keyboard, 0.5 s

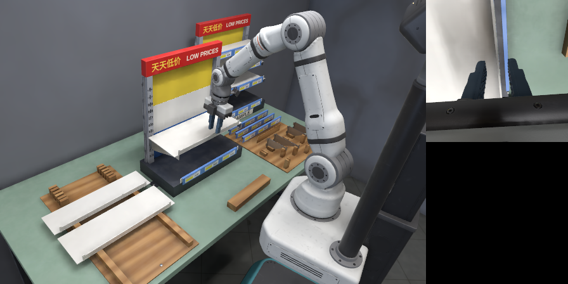R 63 714 1134, -6 100 -3, 72 3 -69, 28. Base. Camera 937, 5 57 82, 100 -8 0

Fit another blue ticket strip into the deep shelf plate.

> d80 r18 w101 k3 j2 z4
